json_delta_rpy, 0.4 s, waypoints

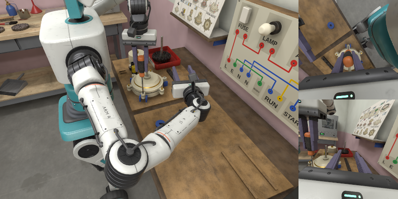R 426 -175 208, 28 96 -6, 96 -28 1, 56. L 273 -93 203, 0 0 -100, -89 45 0, 30. Base. Camera 68 -761 649, 25 70 -67, 94 -35 -2

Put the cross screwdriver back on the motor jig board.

{"right": {"position": {"x": 0.5, "y": 0.3, "z": 0.0}}, "left": {"position": {"x": 0.0, "y": 0.0, "z": 2.0}, "rotation": {"roll": 0.0, "pitch": 0.0, "yaw": 0.6}, "grip": 0.00}, "base": {"forward": -0.1, "left": 0.0, "turn_left": 0.0}}
